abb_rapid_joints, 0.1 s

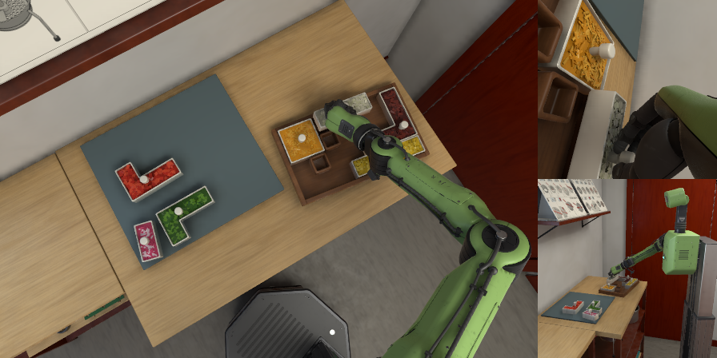R joints -30 73 80 -8 19, 422 -649 108, 31 -69 -65, 90 44 -5, 11, tips 15 32 124, 24 55 125, 6 60 125, -10 43 55. Torso joints 826. Base. Camera 330 -248 1079, 12 -14 -98, -75 -66 0
MoveAbsJ [-29.7,73.0,80.3,-7.9,18.8], vmax, fine, tool0;
g_MoveTo 10.8;
Set_thumb [14.9,31.7,124.2];
Set_index [24.4,54.9,125.1];
Set_middle [6.2,60.1,125.0];
Set_ring [-10.1,42.8,55.3];
Set_torso [825.6];
Set_base [0.0,0.0,0.0];

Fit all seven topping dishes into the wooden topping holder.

MoveAbsJ [-28.6,71.3,79.4,-7.2,17.0], vmax, fine, tool0;
g_MoveTo 0.0;
Set_thumb [13.9,47.7,119.2];
Set_index [22.4,47.9,123.0];
Set_middle [6.1,51.1,121.0];
Set_ring [-10.1,42.0,56.0];
